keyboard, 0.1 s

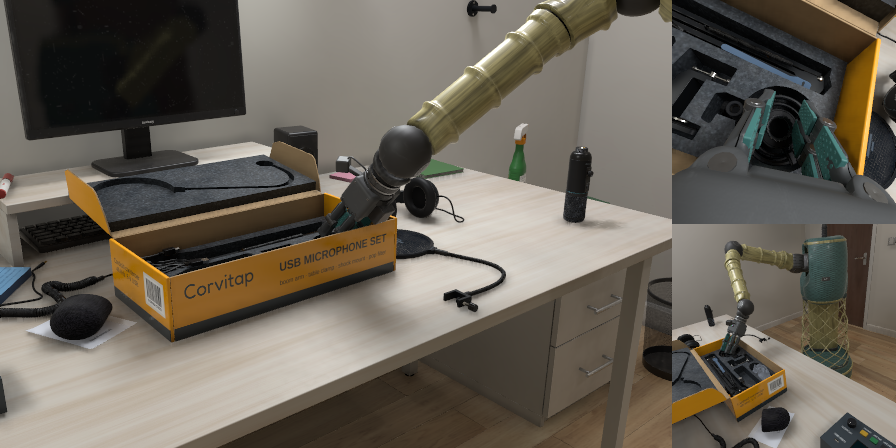R 8 423 1217, -46 77 45, 69 0 72, 34. Camera 496, 0 32 95, 100 0 0

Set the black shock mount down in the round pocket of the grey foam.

> z10
